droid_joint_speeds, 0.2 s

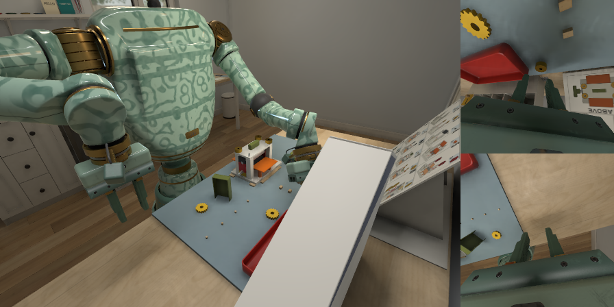R joints 105 74 -111 128 111 -93 86, 366 -326 159, 0 0 -100, -9 -100 0, 34. L joints 47 4 -41 72 47 -79 -153, 615 10 58, 48 -31 -82, 56 83 1, 34. Torso joints 328. Base. Camera 739 -423 450, -61 63 -49, 74 67 -7

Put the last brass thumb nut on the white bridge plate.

[0.00, 0.00, 0.00, 0.00, 0.00, 0.00, 0.00, 0.69, -0.02, -0.02, -0.06, -0.25, -0.12, 0.32, -0.11, 0.69, 0.000, 0.000, 0.000, 0.00]
